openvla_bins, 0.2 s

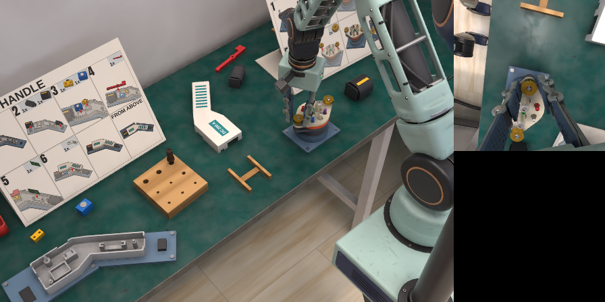R 180 -89 1394, 5 64 76, -92 -28 29, 31. Base. Camera 1116, -4 -65 -76

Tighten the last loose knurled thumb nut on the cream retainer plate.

128 128 128 126 103 98 44 128 128 128
